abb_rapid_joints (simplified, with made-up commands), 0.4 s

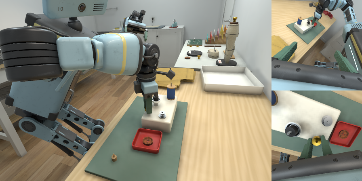R joints -11 116 42 116 104 -77 -145, 453 -357 84, 1 0 -100, 14 -99 0, 25. L joints 105 48 -43 111 -53 71 -14, 446 102 281, -11 -89 -44, -96 -2 29, 110. Torso joints 315. Camera 397 -863 420, 2 89 -45, 100 -6 -6
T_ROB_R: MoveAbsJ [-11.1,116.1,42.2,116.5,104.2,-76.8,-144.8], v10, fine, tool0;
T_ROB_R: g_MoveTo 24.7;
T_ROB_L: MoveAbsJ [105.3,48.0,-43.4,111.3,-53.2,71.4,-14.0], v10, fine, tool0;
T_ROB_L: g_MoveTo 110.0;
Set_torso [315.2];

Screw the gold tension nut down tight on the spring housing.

T_ROB_R: MoveAbsJ [-11.0,124.5,47.8,110.6,111.9,-79.4,-156.1], v200, fine, tool0;
T_ROB_R: g_MoveTo 0.0;
